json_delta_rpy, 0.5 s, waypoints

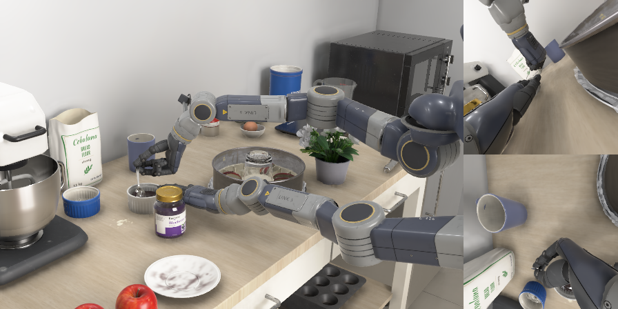R 703 -529 77, 94 5 -33, -30 -31 -90, 0, tips 14 39 124, 23 49 125, 7 53 125, -9 40 58, -21 41 53. L 581 -392 -15, 39 -29 -87, -65 59 -48, 27, tips 55 -104 74, 26 -139 103, 4 -152 103, -18 -144 99, -40 -123 85. Camera 640 869 660, -12 -92 -37, -99 12 2

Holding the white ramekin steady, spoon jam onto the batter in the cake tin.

{"right": {"position": {"x": 14.6, "y": -2.9, "z": 21.9}, "rotation": {"roll": 5.9, "pitch": -2.4, "yaw": 11.7}, "thumb": {"thumb_x": 2.6, "thumb_y": 13.9, "thumb_z": -4.8}, "index": {"index_x": -1.4, "index_y": -5.8, "index_z": -2.5}, "middle": {"middle_x": -0.7, "middle_y": -7.5, "middle_z": -3.5}, "ring": {"ring_x": -1.0, "ring_y": 0.9, "ring_z": -0.7}, "little": {"little_x": 0.0, "little_y": 1.0, "little_z": -1.8}}, "left": {"position": {"x": -0.9, "y": 1.4, "z": -4.2}, "rotation": {"roll": 0.6, "pitch": 0.9, "yaw": 0.0}, "grip": 0.26, "thumb": {"thumb_x": 0.9, "thumb_y": 0.1, "thumb_z": 0.0}, "index": {"index_x": 0.1, "index_y": -4.6, "index_z": -5.6}, "middle": {"middle_x": 0.9, "middle_y": 4.8, "middle_z": 5.0}, "ring": {"ring_x": -1.0, "ring_y": -2.0, "ring_z": -5.0}, "little": {"little_x": -0.1, "little_y": 0.0, "little_z": -0.5}}}
